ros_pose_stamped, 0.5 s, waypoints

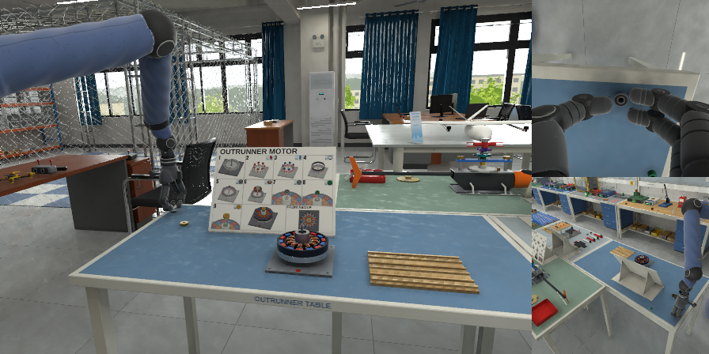R 628 -791 10, 0 0 -100, 81 -59 0, 20, tips 0 -22 159, 15 21 160, -15 20 160. Base. Camera -763 -633 441, 90 -36 -23, -38 -92 -4
pose: {position: {x: 0.6283, y: -0.7914, z: 0.0101}, orientation: {x: -0.890, y: -0.455, z: 0.001, w: 0.002}}
gripper: {position: 0.0198}
thumb: {thumb_x: 0.0000, thumb_y: -0.0217, thumb_z: 0.1590}
index: {index_x: 0.0152, index_y: 0.0206, index_z: 0.1598}
middle: {middle_x: -0.0152, middle_y: 0.0205, middle_z: 0.1603}
base: {forward: 0.0000, left: 0.0000, turn_left: 0.000}

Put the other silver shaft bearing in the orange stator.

pose: {position: {x: 0.6279, y: -0.7909, z: -0.0092}, orientation: {x: -0.891, y: -0.455, z: 0.001, w: 0.002}}
gripper: {position: 0.0199}
thumb: {thumb_x: 0.0000, thumb_y: -0.0217, thumb_z: 0.1591}
index: {index_x: 0.0152, index_y: 0.0210, index_z: 0.1597}
middle: {middle_x: -0.0152, middle_y: 0.0207, middle_z: 0.1605}
base: {forward: 0.0000, left: -0.0001, turn_left: 0.000}
